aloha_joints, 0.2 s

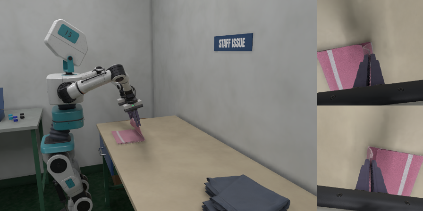R joints 115 20 -126 102 95 -57 -12, 501 -95 922, 24 -1 -97, -97 2 -24, 5. L joints 105 32 -113 103 85 -67 -19, 506 131 922, 24 -1 -97, 97 -2 24, 4. Torso joints 373. Base. Camera 40 -1814 1441, 33 92 -21, 94 -34 -2
[1.824, 0.564, -1.971, 1.805, 1.486, -1.176, -0.340, 0.03, 2.002, 0.357, -2.192, 1.772, 1.650, -1.003, -0.211, 0.04, 0.373, 0.000, 0.000, 0.000]

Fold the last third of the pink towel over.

[1.822, 0.562, -1.972, 1.800, 1.483, -1.173, -0.342, 0.03, 1.999, 0.356, -2.194, 1.767, 1.647, -1.000, -0.212, 0.04, 0.373, -0.039, 0.000, 0.000]
